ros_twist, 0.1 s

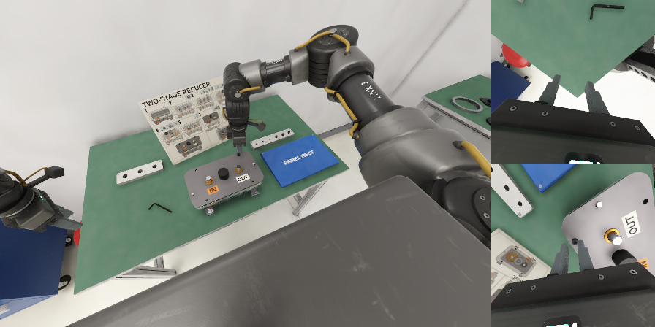R 539 -173 133, 0 1 -100, -96 29 0, 18. L 430 380 192, 0 -1 -100, -85 -53 0, 48. Base. Camera 116 -27 665, 53 -22 -82, -38 -92 0

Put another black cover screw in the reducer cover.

right_twist: {linear: {x: 0.038, y: -0.105, z: 0.022}, angular: {x: 0.02, y: -0.01, z: 0.82}}
right_gripper: {position: 0.018}
left_twist: {linear: {x: 0.000, y: 0.000, z: 0.000}, angular: {x: 0.00, y: 0.00, z: 0.00}}
left_gripper: {position: 0.048}
cmd_vel: {linear: {x: 0.000, y: 0.000}, angular: {z: 0.00}}
